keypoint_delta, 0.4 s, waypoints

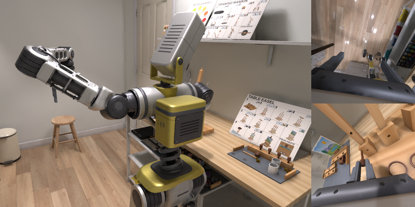R 129 501 1433, 54 54 65, 43 49 -76, 14. L -405 283 980, 0 100 0, 84 0 54, 110. Base. Camera 612, 1 29 96, 100 -3 0

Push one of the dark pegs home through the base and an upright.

R498516499514519475501502494 L500500500 B500500500
